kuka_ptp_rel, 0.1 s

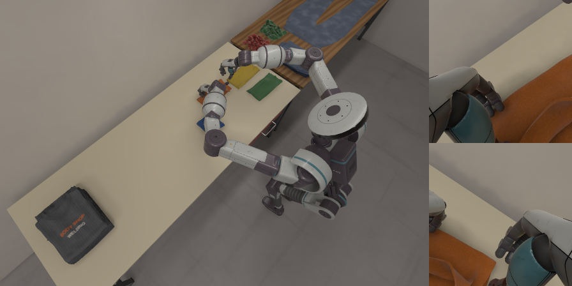R joints 128 39 -89 90 63 -71 56, 906 -139 937, 0 0 -100, 100 0 0, 38, tips 21 29 153, 30 87 155, 6 87 155. L joints 128 27 -103 82 60 -61 67, 932 42 825, 0 1 -100, -100 0 0, 55, tips 21 -20 153, 30 -95 154, 6 -95 154. Torso joints 304. Base. Camera 217 776 2178, 28 -33 -90, -73 -68 2

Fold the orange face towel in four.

R: GRIP(38.4)
L: PTP_REL {A1 0.04, A2 0.04, A3 0.03, A4 0.17, A5 -0.02, A6 -0.11, A7 0.09}
L: GRIP(73.1)
L: SET_thumb({thumb_x 0.0, thumb_y 2.6, thumb_z -0.1})
L: SET_index({index_x 0.0, index_y -1.9, index_z -0.1})
L: SET_middle({middle_x 0.0, middle_y -1.1, middle_z 0.5})
